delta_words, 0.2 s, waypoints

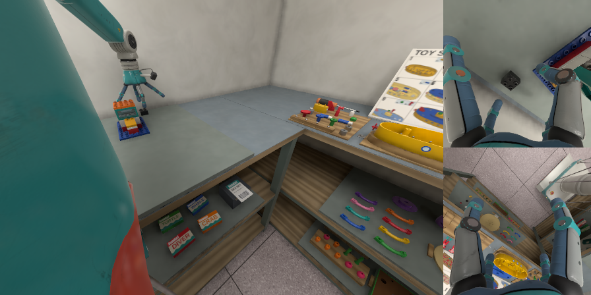R 521 -25 -136, 0 100 0, -61 0 79, 126, tips 0 -73 123, 72 0 123, 0 72 123, -72 0 123. L -348 200 641, 0 100 1, 59 1 -80, 82, tips 0 48 123, 96 0 108, 0 -48 123, -93 0 111. Base. Head 52 34. Camera 274, 0 57 82, 100 0 0

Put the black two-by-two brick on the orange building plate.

R right 0t500500500i500500500m500500500r500500500 L left 1 down 28 away 1 tipaway 0 open 1t500500500i500500500m500500500r497500497 B500500500 E500500
